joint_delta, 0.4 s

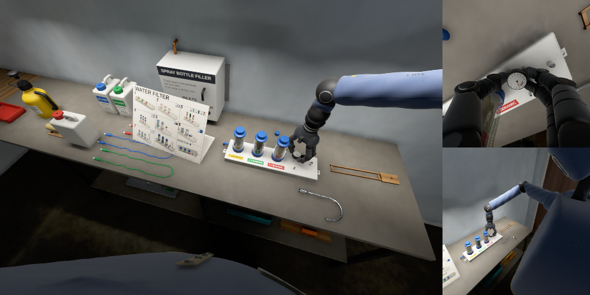R joints 94 32 -120 99 -61 -2 -78, 747 -184 73, 0 0 -100, -60 -80 0, 31, tips 0 -28 177, 15 25 178, -15 27 178. Torso joints 803. Base. Camera 130 15 830, 58 17 -80, 28 -96 0

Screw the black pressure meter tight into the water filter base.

R463517560496454475944484t500511497i500495498m500493498 B500500500
